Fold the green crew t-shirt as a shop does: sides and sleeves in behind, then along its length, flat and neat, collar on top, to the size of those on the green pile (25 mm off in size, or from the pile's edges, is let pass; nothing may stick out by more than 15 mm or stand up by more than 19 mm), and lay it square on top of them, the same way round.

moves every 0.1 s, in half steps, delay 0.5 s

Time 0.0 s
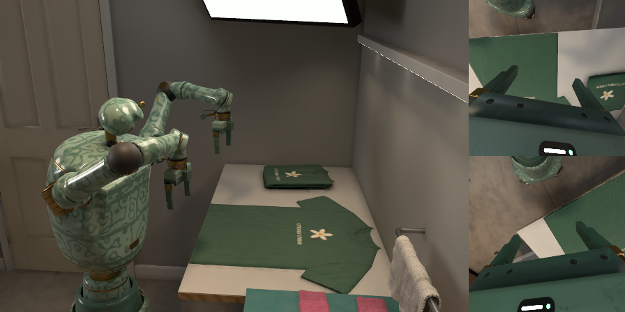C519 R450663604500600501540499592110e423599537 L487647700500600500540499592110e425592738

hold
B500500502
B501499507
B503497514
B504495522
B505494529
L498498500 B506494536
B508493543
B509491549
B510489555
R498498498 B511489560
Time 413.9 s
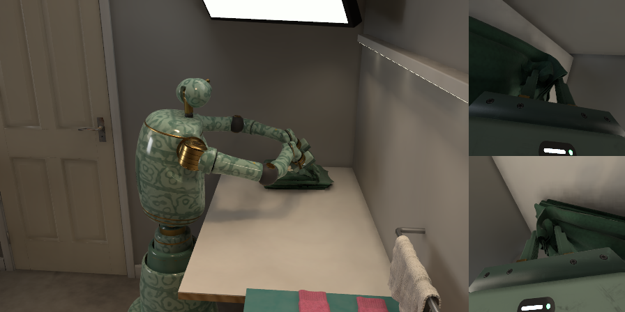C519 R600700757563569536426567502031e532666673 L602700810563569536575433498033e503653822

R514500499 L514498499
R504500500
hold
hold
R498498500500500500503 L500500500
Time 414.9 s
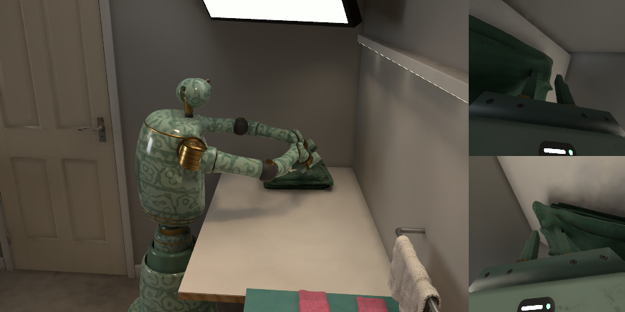C519 R608701757563569536426567502034e532664678 L610701810563569536575433498033e508653813

R504508498501500508500 L502506500501500506500
R506516499499500514500 L504512500501500514500
R504516500499500514500 L504516500502500516500
R500512500501500510500 L502514500501500510500
R500506500501500506500 L500508500501500506500
R500502500
hold
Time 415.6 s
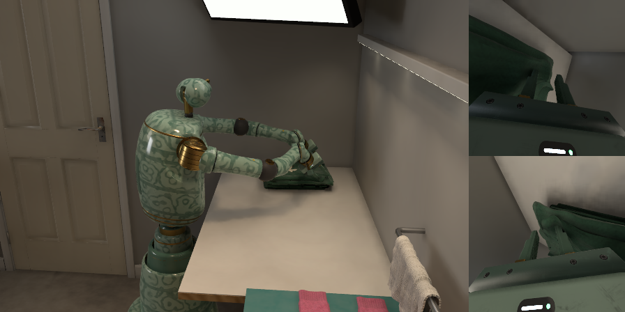C519 R609703757559572536422563502034e532663680 L611702810559572536578437498033e509653809

R498500500
hold
hold
hold
hold
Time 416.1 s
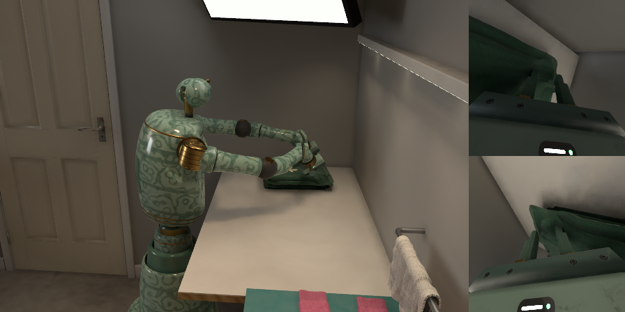C519 R609704757555575536419559502034e531662682 L611704810555575536581442497033e511654804

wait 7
R502498500 L502498498500500498500
R506498499500500498500 L506498499
R508498499 L508500499500500498500
R508500499500500498500 L506500499500500496500
R508498499500500496500 L506498499
R506498499 L506498499
L506498499
L502498500
hold
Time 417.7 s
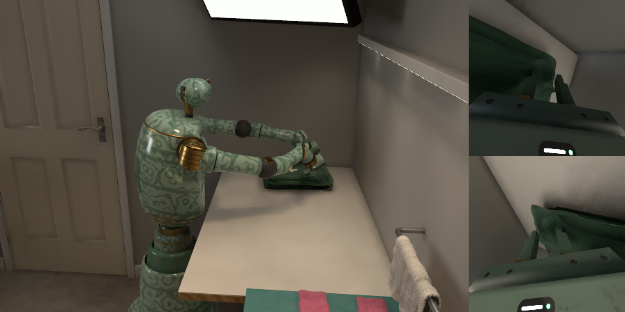C519 R610704757556575536420559502034e531662683 L613704810556574536580440498033e511654803

hold
hold
hold
hold
R500498500
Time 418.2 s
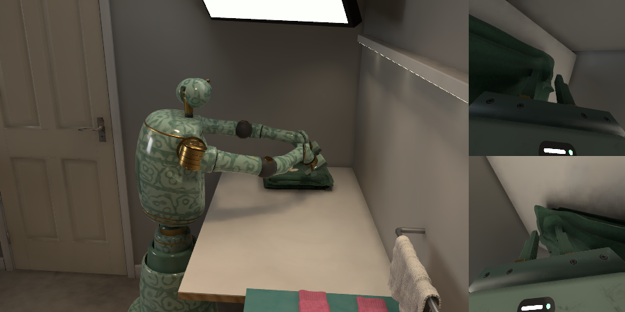C519 R611704757557574536421561502034e531662684 L614704810557574536580440498033e511654801

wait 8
R500502500 L500502500500500498500
R502504500 L500504500
R504504500500500498500 L502504500500500498500
R506500499500500496500 L506500499500500496500
R506498499502500496500 L508498499
R506498499502500496500 L508498499500500496500
R508500499500500496500 L508498497500500496500
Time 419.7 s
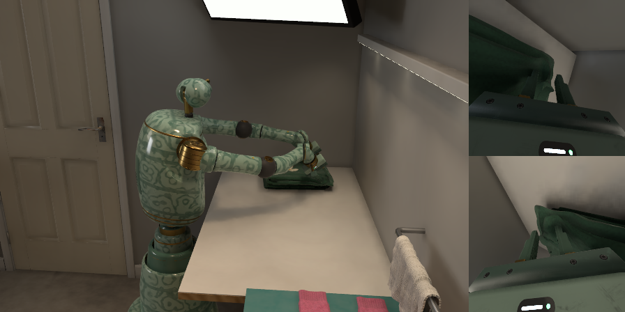C519 R612705757557574536421561502034e531662684 L614705810558574536579439498033e511654801

R508500501500500496500 L508498499502500496500
hold
R500498500
hold
hold
